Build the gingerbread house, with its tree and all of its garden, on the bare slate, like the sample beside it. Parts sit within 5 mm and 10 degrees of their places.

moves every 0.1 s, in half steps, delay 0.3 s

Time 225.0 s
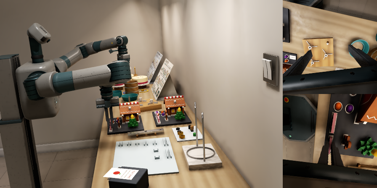C513 R442654703500600500600500508038e467561626 L461607833500600500461500592128e384555865

R493480499
R486460497
R476438499
R467418499e489436500
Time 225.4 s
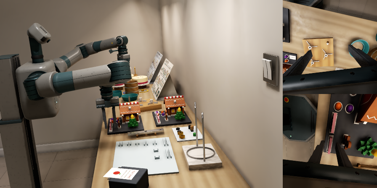C513 R441653703500600500600500508039e467560626 L461607833500600500461500592128e384555865

R458404498
R454396498
R452396498
R456408499499500503500
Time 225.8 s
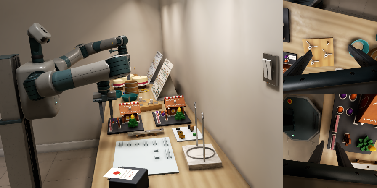C513 R437640703501600501600499508039e465551626 L461607833500600500461500592128e384554865

R462424498
R471444499
R480462498e488468503
R486478497e493480503
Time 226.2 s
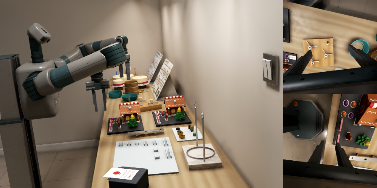C513 R429624703500600500600500507039e462539627 L461607833500600500461500592128e384554865

hold
hold
hold
hold
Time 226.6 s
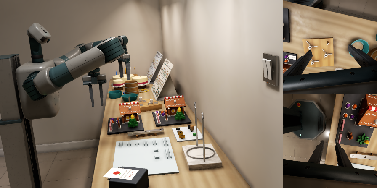C513 R426619703500600500600500508039e460534628 L461607833500600500461500592128e384554865

hold
hold
hold
hold
R498498496
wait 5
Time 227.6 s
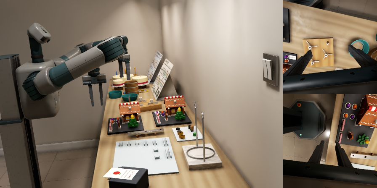C513 R426619703499600500600501507039e460534627 L461607833500600500461500592128e384554865

hold
hold
hold
hold
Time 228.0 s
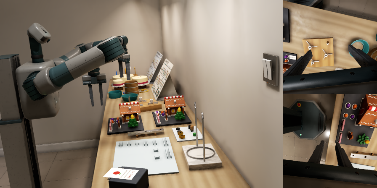C513 R426619703499600500600501507039e460534627 L461607833500600500461500592128e384554865

hold
hold
hold
hold
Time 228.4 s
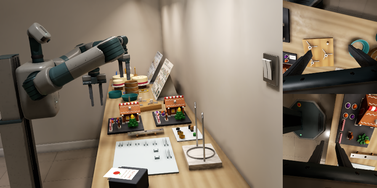C513 R426619703499600500600501507039e460534627 L461607833500600500461500592128e384554865

done
